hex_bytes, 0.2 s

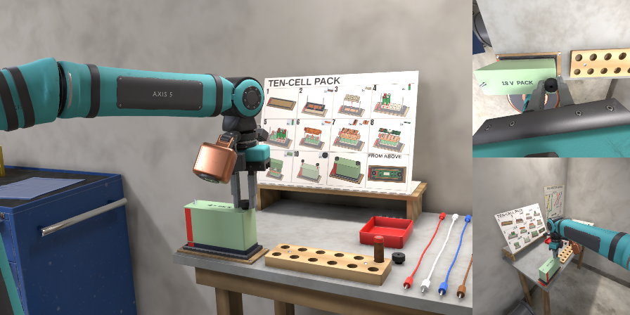R 0 289 1006, 0 100 0, 94 0 -34, 24. Base. Camera 412, -1 19 98, 100 7 0

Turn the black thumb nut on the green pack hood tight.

8008008008018009A7DF5800800800
